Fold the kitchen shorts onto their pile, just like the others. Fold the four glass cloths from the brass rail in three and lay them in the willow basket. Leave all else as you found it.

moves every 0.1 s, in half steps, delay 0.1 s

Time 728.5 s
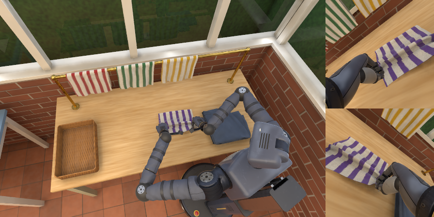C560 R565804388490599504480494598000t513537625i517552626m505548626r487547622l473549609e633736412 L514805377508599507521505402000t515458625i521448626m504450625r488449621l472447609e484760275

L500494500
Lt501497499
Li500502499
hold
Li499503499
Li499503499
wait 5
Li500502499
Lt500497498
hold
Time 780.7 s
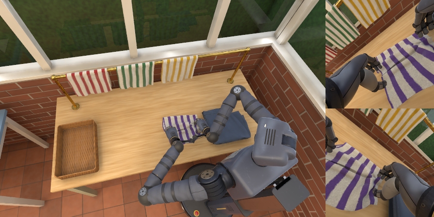C560 R571803384492598520481479596040t515519624i521574625m504574625r487575622l473577609e622727408 L528804371499598521521521404040t515481624i521426626m504426625r487425621l472424609e488755269

Re498488496 Le506484497
R500498500e498490498 L500498500e504488498
Le502492498
hold
hold
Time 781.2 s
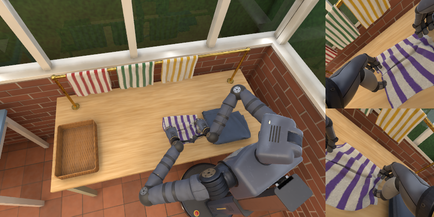C560 R571803384492598520481479596040t515519624i521574625m504574625r487575622l473577609e621725407 L528804371499598521521521404040t515481624i521426626m504426625r487425621l472424609e489752269

R504500502500496500500e511504505 L502500496500500498500
R506500501500492502500e519508508 L501500494502502498500
R508504503500490504500e526510511 L503502490502502496500
R509506505501486506500e529510511 L505504487501502494500
R511510507503482506500e538514514 L506506485501504492500
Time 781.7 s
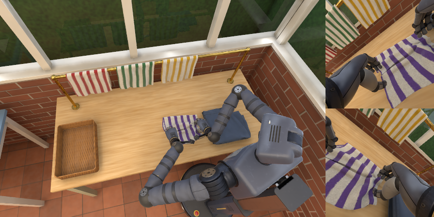C560 R572804384488597519474478594040t515519624i521574625m504574625r487575622l473577609e627727409 L528805369502598522520521404040t515481624i521426626m504426625r487425621l472424609e489751267

R511514505503478506500e542516513 L504510483501504492500
R510518503501478508500e539516509 L504516483501504492500
R508520503501480508500e541518509 L503518488501504492500
R506526503500484504500e539530503 L503526490
R504532502500490502500e536540500 L503532492502502498500
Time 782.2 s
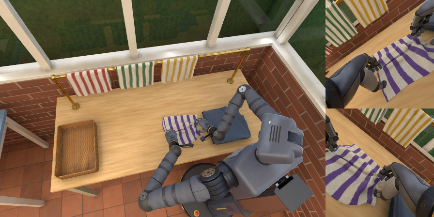C560 R574809385480596518458475587040t515519624i521574625m504574625r487575622l473577609e637732411 L530809365510597522519520404040t515481624i521426626m504426625r487425621l472424609e489750262

R502532502500492502500e532542494 L505532493
R502530500500494502500e532540494 L501528494
R505518491500494500500e523532493 L499518494
R506506481500492500500e515522494
R509504471500492500500e503518494 L496506497
